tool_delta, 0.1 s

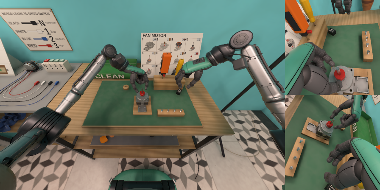R 199 300 337, 0 100 0, -97 0 25, 20, tips 15 29 124, 23 64 125, 6 64 125, -10 40 66, -21 39 59. L -6 343 358, 18 92 -35, -89 0 -46, 21, tips 15 -22 125, 15 -72 126, 6 -43 74, -10 -40 66, -21 -39 59. Base. Head 0 39. Camera 455, 0 74 68, 100 0 0

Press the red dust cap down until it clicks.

R500500500500500500501t500499500i500501500m500500500r500501500l500500500 L497500498500500500499t500500500i500500500m500500500r500500500l500500500 B500500500
